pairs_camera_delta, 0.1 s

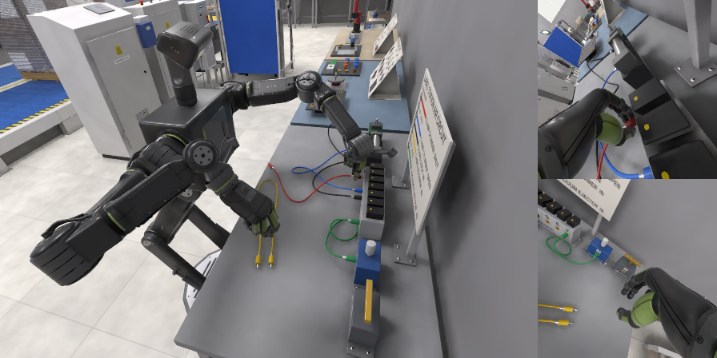R -22 116 675, 7 79 61, 93 17 -33, 24, tips 16 27 124, 24 66 125, 6 66 125, -10 40 66, -21 39 59. L 336 -15 1107, 4 78 62, -22 61 -76, 10, tips 14 -33 124, 24 -58 126, 7 -59 125, -10 -43 56, -22 -42 51. Base. Camera 749, -8 -79 -61

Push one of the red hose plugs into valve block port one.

R: position x=+0 y=+0 z=+0 grip=-1 thumb thumb_x=+0 thumb_y=+0 thumb_z=+0 index index_x=+0 index_y=+0 index_z=+0 middle middle_x=+1 middle_y=+1 middle_z=+0 ring ring_x=+0 ring_y=+0 ring_z=+0 little little_x=+0 little_y=+0 little_z=+0 | L: position x=+2 y=+0 z=-1 rotation rx=-0.1 ry=+0.2 rz=-0.2 grip=-10 thumb thumb_x=+4 thumb_y=-23 thumb_z=-8 index index_x=-2 index_y=+10 index_z=-4 middle middle_x=-1 middle_y=+11 middle_z=-5 ring ring_x=+0 ring_y=+0 ring_z=+0 little little_x=+0 little_y=+0 little_z=+0 | base forward=+0 left=+0 turn_left=+0.0
